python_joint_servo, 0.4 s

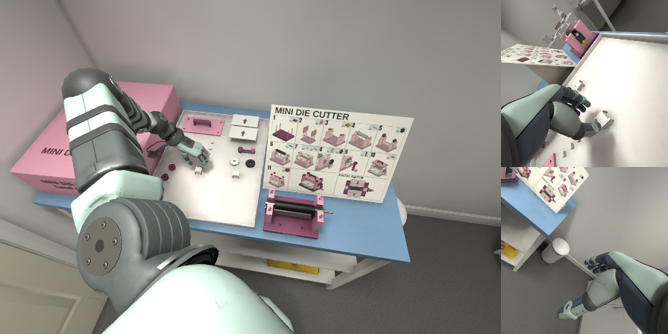R joints 139 105 58 119 71 1 -94, 389 -411 240, 2 -1 -100, 94 34 1, 81, tips 13 -10 103, 18 89 104, 4 90 105, -10 90 102. L joints 120 71 -19 74 -29 -45 -109, 324 528 61, 0 0 -100, -56 83 0, 31, tips 13 -17 104, 18 -61 106, 3 -62 106, -11 -62 102. Torso joints 840. Base. Head 43 55. Camera 104 49 742, 41 39 -82, 69 -73 0
right.servo_j([2.423, 1.835, 1.009, 2.079, 1.243, 0.024, -1.635])
right.gripper.move(0.081)
right.move_thumb(0.013, -0.010, 0.103)
right.move_index(0.018, 0.089, 0.104)
right.move_middle(0.004, 0.090, 0.105)
right.move_ring(-0.010, 0.090, 0.102)
left.servo_j([2.100, 1.240, -0.332, 1.286, -0.497, -0.785, -1.896])
left.gripper.move(0.031)
left.move_thumb(0.013, -0.017, 0.104)
left.move_index(0.018, -0.061, 0.106)
left.move_middle(0.003, -0.062, 0.106)
left.move_ring(-0.011, -0.062, 0.102)
torso.move(0.840)
base.move(0.000, 0.000, 0.000)
head.move(0.759, 0.963)

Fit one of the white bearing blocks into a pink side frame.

left.servo_j([1.755, 1.281, 0.007, 1.189, -0.477, -0.783, -1.930])
left.move_index(0.018, -0.062, 0.106)
left.move_ring(-0.010, -0.062, 0.102)
head.move(0.758, 0.963)
